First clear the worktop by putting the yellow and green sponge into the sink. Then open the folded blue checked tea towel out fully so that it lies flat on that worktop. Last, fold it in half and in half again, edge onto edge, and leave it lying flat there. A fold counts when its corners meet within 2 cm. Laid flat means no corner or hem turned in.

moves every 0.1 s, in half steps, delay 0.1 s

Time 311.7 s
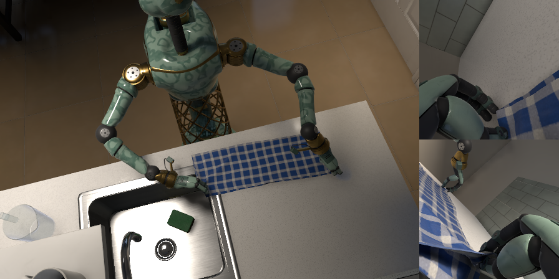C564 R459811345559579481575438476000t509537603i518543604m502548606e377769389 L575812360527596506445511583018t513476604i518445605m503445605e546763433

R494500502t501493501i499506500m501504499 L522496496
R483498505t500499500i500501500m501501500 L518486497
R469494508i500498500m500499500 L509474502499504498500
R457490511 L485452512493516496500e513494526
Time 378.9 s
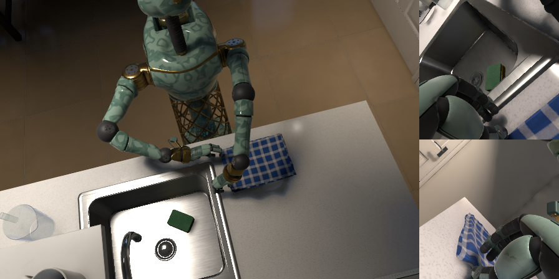C564 R470807379550586506586449510018t513524604i517555605m504555605e385752385 L477807346515599499593486533017t513475605i518445606m504446605e500741403

R501452504495504528500i500505500 L502454506504500515500
R501482502t500498500
hold
hold
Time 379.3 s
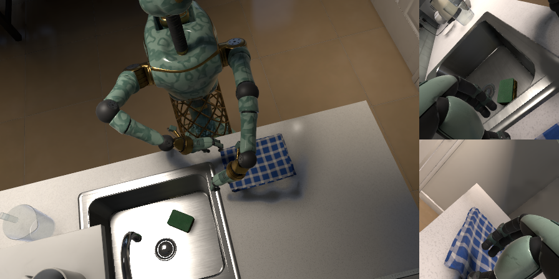C564 R469798379531595503595469509032t512517604i518561605m504561605e393731389 L477798345503600501594496533031t512483604i518438606m504439605e502741403

hold
hold
L501498510
L499500511
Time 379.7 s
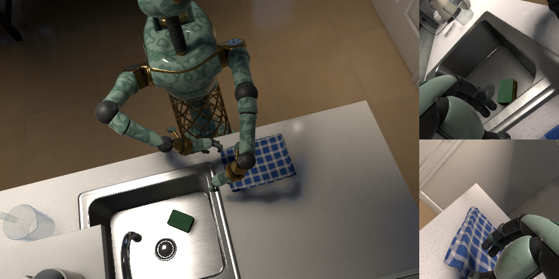C564 R468798378531595503594469509032t512517604i518562605m504562605e393731389 L476798345504600502594496533031t512483604i518438606m504439605e501741403

R499498504
hold
hold
hold
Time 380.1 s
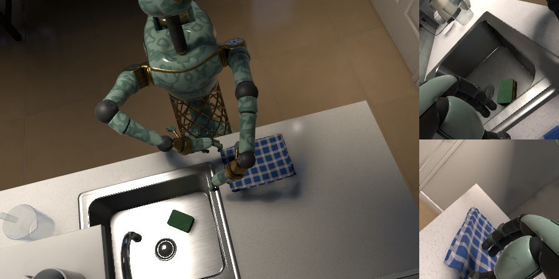C564 R468798379531595503594469509032t512517604i518562605m504562605e393731389 L476798345504600501594496533031t512483604i518438606m504439605e501741403

R535516505499498519500 L530514513498504501500
R567530509496496538500 L559530519499506502500
R571538512494496541500 L563540520
R555542512496500532500e620500532 L548544516500502500500
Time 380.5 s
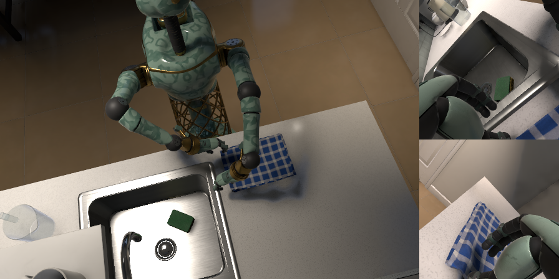C564 R474801379517598502598482511032t512517604i518562605m504562605e408727391 L482801346503600501595497531031t512483604i518438606m504439605e506742403

R525538508498500517500 L522540511
R501532504499500504500 L500532506
R490526503 L489524505
R490518503 L491518505
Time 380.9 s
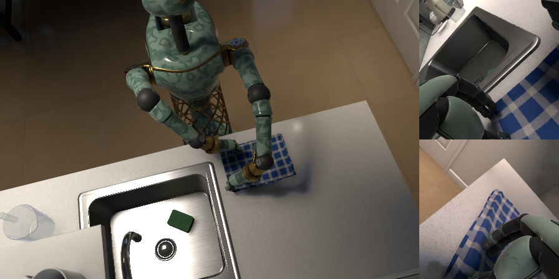C564 R482810380501600500599499512032t512517604i518562605m504562605e424728394 L489810348502600501595497530031t512483604i518438606m504439605e509747403

R497510503 L498510507
hold
hold
Lm500499500
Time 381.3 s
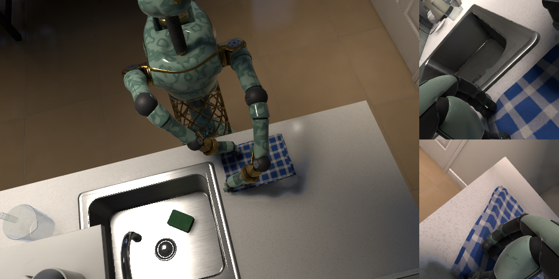C564 R481812380502600501599498512032t512517604i518562605m504562605e424730393 L488813348503600501595497530031t512483604i518438605m504439605e509748403

R499490502 L497490505
R496478501 L497478505
R495468503 L498468507
R495466503 L496464507
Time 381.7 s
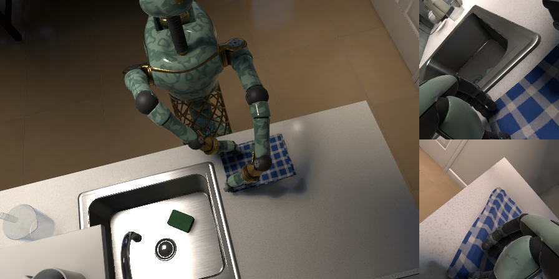C564 R481810380502600500599498512032t512517604i518562605m504562605e424728394 L489810348503600501595497530032t512483604i518438605m504438605e509747403

R497478505 L496476507
L498492507
R500494500499504498500t500496500i500504500m500504500 L508494508496496501500t500504500i500496500m500496500
R503474497499516488500 L548472518487486506500e555466529
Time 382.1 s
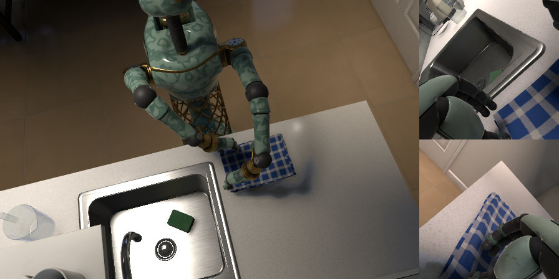C564 R481805380502600500599498512032t512517604i518562605m504562605e424725397 L489805348503600501595497530032t512483604i518438605m504438605e509744404

R507452496498528478500 L587450531480478511500m500497500e590450559
R512442497497534474500 L603446539476474512500
R512442497497534474500 L606454542474472513500
R509444495499534473500 L610474541474476517500
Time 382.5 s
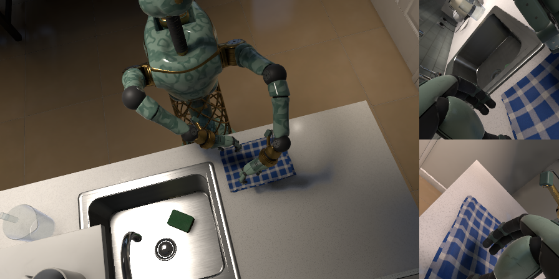C564 R484796379516599497599484493039t512514604i518565605m504565605e414722395 L505797352497599487590509543039t512487604i518434606m504434605e526733416

R509450494500530475500 L614492538470480520500
R503470495498518486500 L616502538471480522500
L616510540471480522500
L614518540471480522500
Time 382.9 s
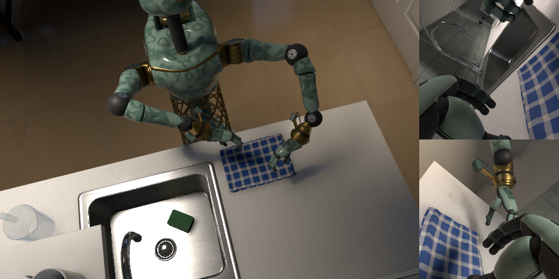C564 R487786377530595491591469473039t512513604i518565605m504565605e403726391 L533793361484591461576537554040t512487604i518434605m504434605e547744439

L605522538471482522500
L580532530473486522500
L553536519476488519500
L530530511481492513500
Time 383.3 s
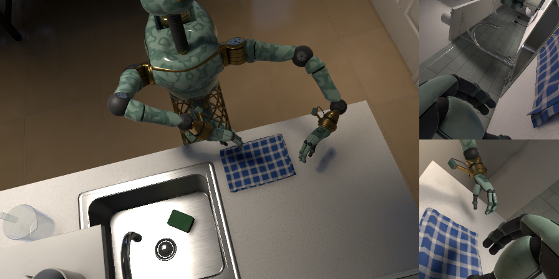C564 R487786377530595491591469474039t512513604i518565605m504565605e403726391 L553798367475578442562558552040t512487604i518434605m504434605e550755442

L519524509486494510500
L515520509489496507500
L513518509489496507500
L503516512491496506500e465584468
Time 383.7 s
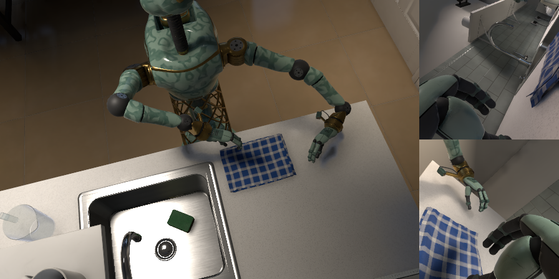C564 R486786377530595491591469474039t512513604i518565605m504565605e403726391 L560804368472568432554570547040t512487604i518434606m504434605e547767437

L495510512e475552484
Le493516496
hold
hold
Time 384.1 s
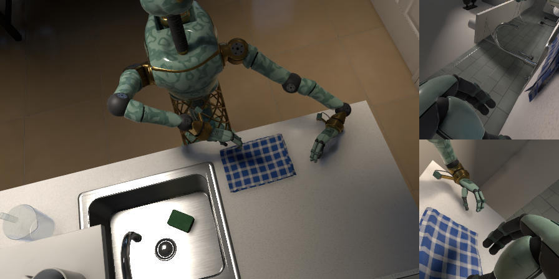C564 R487786377530595491591469474039t512513604i518565605m504565605e403726391 L561806369471564429551573545040t512487604i518434605m504434605e542778432

L491496505500500500500
hold
hold
hold
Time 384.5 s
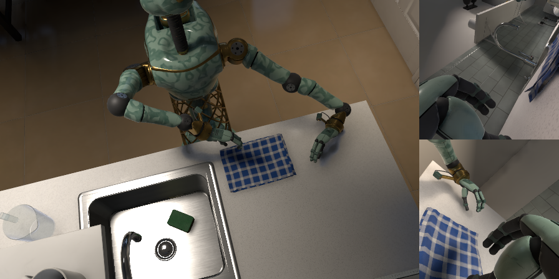C564 R487786377530595491591469474039t512513604i518565605m504565605e403726391 L561806369471564429551573545040t512487604i518434605m504434605e543778433

hold
R494500502 L490494503
R494502502 L492494500
Re505502497 L492494502
hold
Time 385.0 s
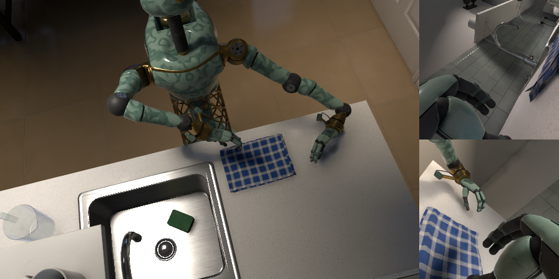C564 R486786377530595492591469474039t512513604i518565605m504565605e403726392 L561806368471564429551573545040t512487604i518434605m504434605e543778432

hold
hold
L479496499506502498500e519460509
L462496498512506499500
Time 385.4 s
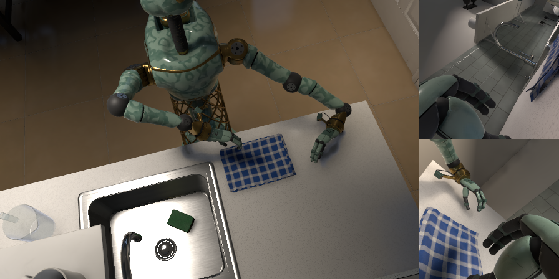C564 R486786377530595491591469474039t512513604i518565605m504565605e403726391 L561806368471565430551573546040t512487604i518434606m504434605e543777432

L452494500514510498500
L448496497516512500500
L445498494518512499500
R496500501 L445498494518512497500
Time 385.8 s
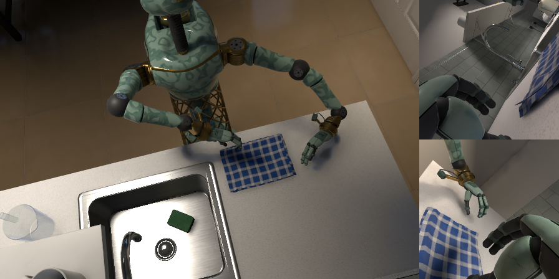C564 R486786377530595491591469474039t512513604i518565605m504565605e403726391 L552806367467572440555567550040t512487604i518434605m504434605e548764437

L449500495516512498500
L460504498
L471508499502502501500
L478512502
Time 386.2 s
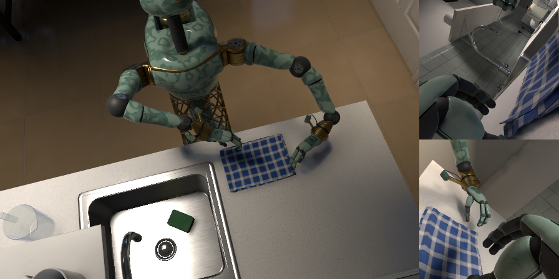C564 R486786377530595491591469474039t512513604i518565605m504565605e403726391 L543807365464578449559561552040t512487604i518434605m504434605e548759436

L480510501
L488504501
hold
hold
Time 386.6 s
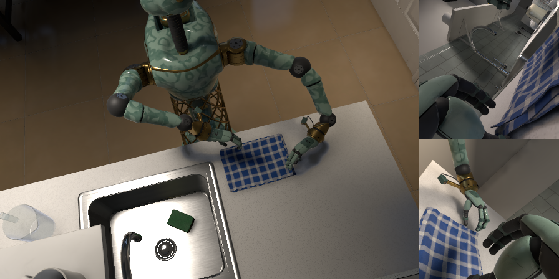C564 R486786377530595491591469474039t512513604i518565605m504565605e403726391 L540809365464578449559562552040t512487604i518434605m504434605e548760436

L492500502
L488502501
L486500502
L484498502t501501500
L484498502
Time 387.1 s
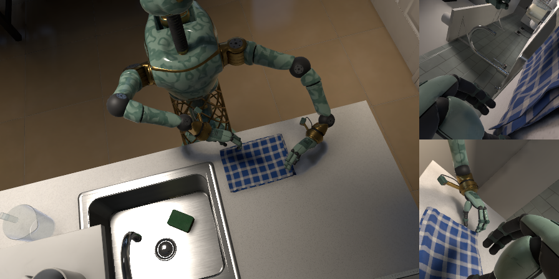C564 R486786377530595491591469474039t512513604i518565605m504565605e403726391 L539810365464578449559562552039t512486604i518434605m504434605e548760436

L488496501
L489490499
L487486499
L487484499
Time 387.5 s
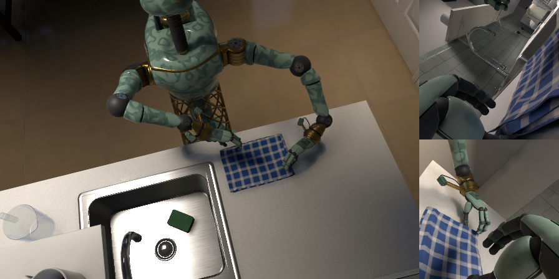C564 R486786377530595491591469474039t512513604i518565605m504565605e403726391 L536809364464578449559562552040t513487604i518434605m504434605e548759437

L487484499
hold
L495496503
hold
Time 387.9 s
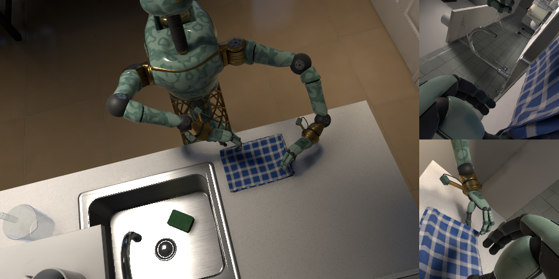C564 R486786377530595491591469474039t512513604i518565605m504565605e403726391 L535806363464578449559562552040t513487604i518434605m504434605e549757438

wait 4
L497500503
hold
hold
hold
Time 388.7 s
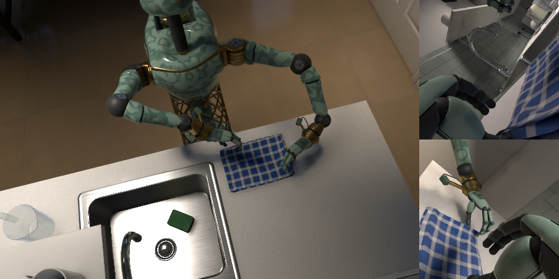C564 R486786377530595491591469474039t512513604i518565605m504565605e403726391 L535807363464578449559562552040t513487604i518434605m504434605e549757438

L494498500
L493496498
L491498496
L488500495
L491500496
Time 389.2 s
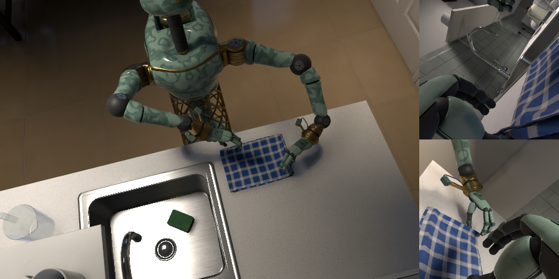C564 R486786377530595491591469474039t512513604i518565605m504565605e403726391 L534806362464578449559562552040t513487604i518434606m504434605e548757437

hold
hold
hold
L494504502
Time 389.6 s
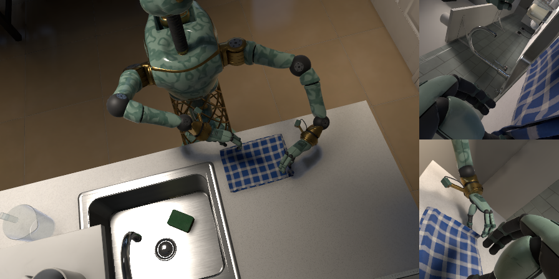C564 R486786377530595491591469474039t512513604i518565605m504565605e403726391 L533807361464578449559562552040t513487604i518434605m504434605e548757436

L493508498
L494508493
L495506491
L499504490
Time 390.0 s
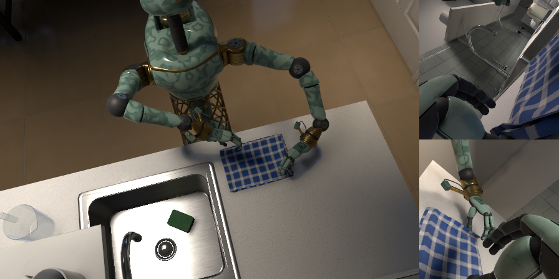C564 R486786377530595491591469474039t512513604i518565605m504565605e403726391 L533809360463578449559562552040t513487604i518434605m504434605e547758434

L499500488
hold
L496498501
hold
